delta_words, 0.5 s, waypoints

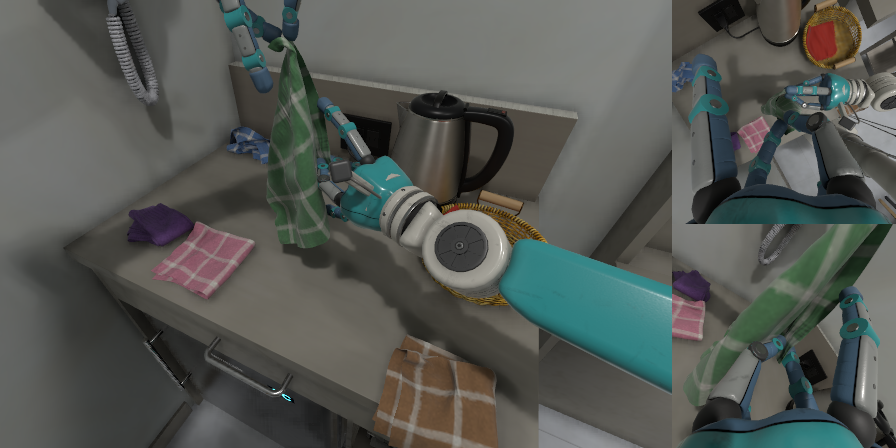R -10 216 364, -61 4 79, 80 -1 61, 0, tips 0 -6 126, 76 0 122, 0 5 127, -75 0 122. L -54 61 348, 33 90 27, 94 -29 -18, 0, tips 0 9 124, 85 0 117, 0 -4 123, -76 0 122. Base. Head 13 41. Camera 533, 0 66 75, 100 0 0

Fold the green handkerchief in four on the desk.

R right 4 up 3 near 6 tipnear 6 ccw 9 tipright 5t500523485i500500500m500465477r500500500 L left 7 up 3 near 3 tipaway 4 cw 14 tipleft 2 open 1t500491494i500500500m500513492r500500500 B500500500 E501500
